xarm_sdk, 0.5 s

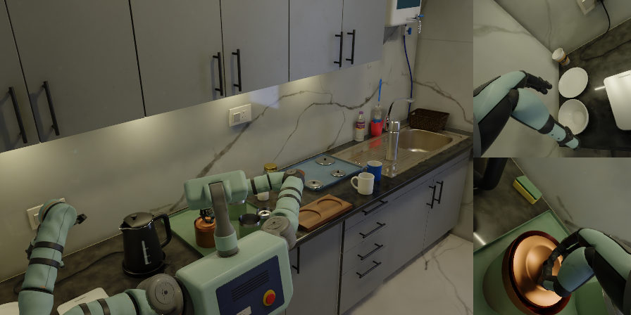R 553 -246 99, 5 0 -100, 99 10 5, 3, tips 16 27 91, 16 48 92, 6 38 53. L 347 429 350, 0 0 -100, -87 -50 0, 81, tips 13 10 103, 18 -89 104, 3 -90 105. Base. Camera -772 583 1060, 73 -56 -39, -62 -78 -5
right.set_servo_cartesian([552.6, -245.9, 99.4, 177.1, 0.2, 95.9])
right.set_gripper_position(37)
right.move_thumb(15.5, 26.7, 90.7)
right.move_index(15.5, 47.8, 92.2)
right.move_middle(5.7, 37.8, 52.7)
left.set_servo_cartesian([346.6, 428.9, 349.6, -179.9, 0.0, -60.1])
left.set_gripper_position(850)
left.move_thumb(12.7, 10.3, 103.3)
left.move_index(17.8, -89.0, 104.3)
left.move_middle(3.4, -89.5, 105.2)
base.move(0.0, 0.0, 0.0)

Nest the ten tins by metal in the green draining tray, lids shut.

right.set_servo_cartesian([551.8, -245.6, 91.7, 177.1, 0.1, 95.9])
right.set_gripper_position(0)
right.move_thumb(15.5, 31.7, 88.6)
right.move_index(16.5, 42.8, 90.1)
right.move_middle(5.7, 37.8, 52.6)
left.set_servo_cartesian([346.1, 429.0, 349.6, -179.9, 0.0, -60.1])
base.move(0.0, 0.2, 0.0)
